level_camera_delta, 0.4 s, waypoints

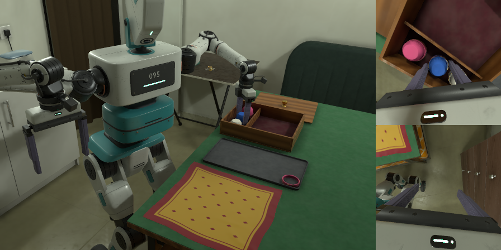R -337 538 793, 0 100 0, -74 0 -68, 128. L 286 731 1469, 0 100 0, 28 0 -96, 69. Base. Camera 766, 1 47 88, 100 -3 0

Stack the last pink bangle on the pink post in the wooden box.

R500500500 L500472500500500500509 B500500500
